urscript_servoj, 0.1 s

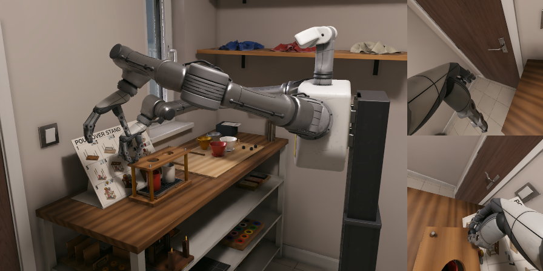R joints 85 20 -74 69 73 -52 23, 765 126 1046, 0 0 -100, 67 74 0, 12, tips 16 34 134, 26 62 136, 7 62 135, -11 47 61. L joints 97 78 -80 86 -107 87 -107, 676 410 1229, 0 0 -100, -71 -71 1, 104, tips 9 10 133, 25 -112 135, 7 -113 135, -11 -113 131. Torso joints 781. Base. Camera -7 1433 1564, 32 -91 -27, -94 -33 -1
servoj([1.4760, 0.3422, -1.2894, 1.2083, 1.2701, -0.9106, 0.3972]) # right
rq_move(225) # right
set_thumb([0.016, 0.034, 0.134]) # right
set_index([0.026, 0.062, 0.136]) # right
set_middle([0.007, 0.062, 0.135]) # right
set_ring([-0.011, 0.047, 0.061]) # right
servoj([1.7005, 1.3544, -1.4047, 1.4977, -1.8719, 1.5214, -1.8730]) # left
rq_move(0) # left
set_thumb([0.009, 0.010, 0.133]) # left
set_index([0.025, -0.112, 0.135]) # left
set_middle([0.007, -0.113, 0.135]) # left
set_ring([-0.011, -0.113, 0.131]) # left
set_torso([0.781])
set_base([0.000, 0.000, 0.0000])

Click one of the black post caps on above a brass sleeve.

rq_move(223) # right
set_thumb([0.016, 0.033, 0.134]) # right
set_index([0.026, 0.062, 0.135]) # right
set_middle([0.006, 0.063, 0.135]) # right
set_ring([-0.011, 0.047, 0.060]) # right
set_base([0.000, 0.000, 0.0001])
